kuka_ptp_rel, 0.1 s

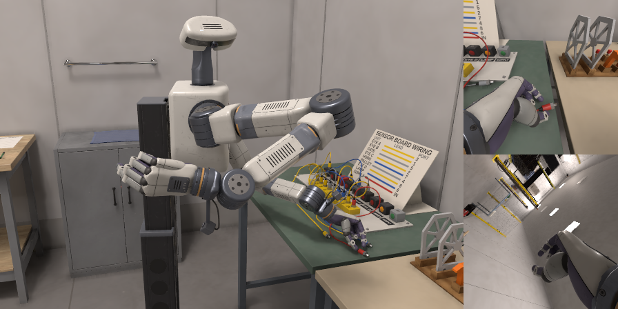R joints 104 26 103 125 -48 47 -135, -99 -525 453, -76 60 25, -60 -79 8, 12, tips 15 28 125, 15 66 125, 6 44 74, -10 40 66, -22 39 59. L joints 27 -2 -57 78 -17 -59 105, 571 -136 29, 27 -55 -79, -90 -44 0, 12, tips 15 -28 125, 15 -66 125, 6 -44 74, -10 -40 66, -21 -39 60. Torso joints 815. Base. Camera 58 -1311 710, 6 96 -29, 100 -7 0

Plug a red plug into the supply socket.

R: PTP_REL {A1 0.03, A2 -0.06, A3 -0.02, A4 0.00, A5 0.01, A6 0.05, A7 -0.05}
R: GRIP(12.4)
L: PTP_REL {A1 0.72, A2 -0.15, A3 -1.05, A4 -1.58, A5 -0.06, A6 0.63, A7 1.61}
L: GRIP(11.8)
